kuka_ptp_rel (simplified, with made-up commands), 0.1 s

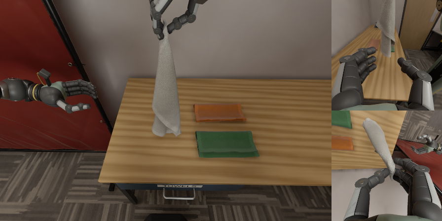R joints 148 20 -110 91 -64 47 67, 521 -7 1306, 21 31 -93, -29 92 25, 0, tips 0 -2 140, 23 25 147, 0 16 143, -23 21 147. L joints 97 77 -112 93 -18 70 147, 515 280 1071, 2 -98 -20, -100 -1 -3, 50, tips 0 35 145, 23 -33 146, 0 -33 146, -23 -33 147. Torso joints 721. Base. Head 0 49. Camera 133 2 1445, 66 0 -75, 0 -100 0

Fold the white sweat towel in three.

R: PTP_REL {A1 0.36, A2 -0.12, A3 -0.47, A4 0.05, A5 0.62, A6 0.17, A7 -3.47}
L: PTP_REL {A1 -0.98, A2 0.07, A3 0.59, A4 0.16, A5 1.14, A6 0.07, A7 0.77}
